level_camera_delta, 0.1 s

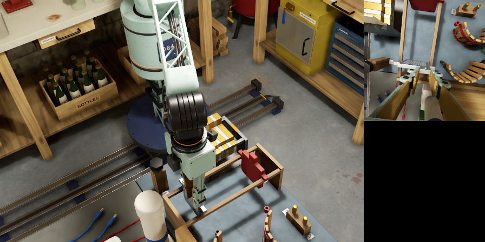R -47 1035 694, 0 100 -1, 52 -1 -86, 29. Base. Camera 1227, -6 72 69, 100 8 0

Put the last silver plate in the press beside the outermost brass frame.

R502441505501505499489 B500500500
